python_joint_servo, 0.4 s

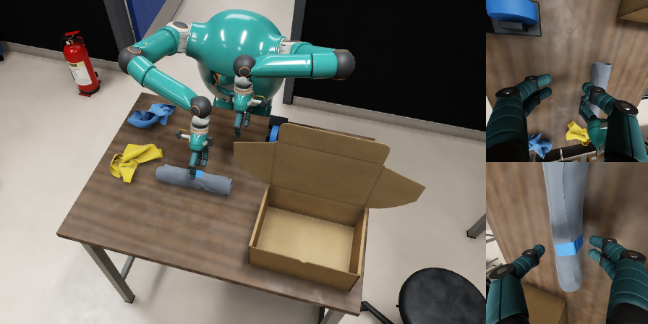R joints 137 42 -93 90 -90 76 78, 593 3 71, 37 -1 -93, -93 0 -37, 68, tips 0 -43 145, 12 42 147, -12 42 147. L joints 150 70 -90 117 -69 86 76, 454 124 168, 20 1 -98, 98 -1 20, 47, tips 0 33 145, 12 -31 147, -12 -32 147. Torso joints 352. Base. Camera 1329 351 1184, -58 -14 -80, -25 97 1
right.servo_j([2.385, 0.732, -1.620, 1.563, -1.578, 1.318, 1.358])
right.gripper.move(0.068)
right.move_thumb(0.000, -0.043, 0.145)
right.move_index(0.012, 0.042, 0.147)
right.move_middle(-0.012, 0.042, 0.147)
left.servo_j([2.618, 1.225, -1.575, 2.036, -1.203, 1.504, 1.322])
left.gripper.move(0.047)
left.move_thumb(0.000, 0.033, 0.145)
left.move_index(0.012, -0.031, 0.147)
left.move_middle(-0.012, -0.032, 0.147)
torso.move(0.352)
base.move(0.000, 0.000, 0.000)

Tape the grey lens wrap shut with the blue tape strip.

right.servo_j([2.376, 0.729, -1.623, 1.562, -1.586, 1.311, 1.360])
right.move_middle(-0.012, 0.041, 0.147)
left.servo_j([2.618, 1.224, -1.576, 2.036, -1.205, 1.504, 1.324])
left.move_middle(-0.012, -0.031, 0.147)
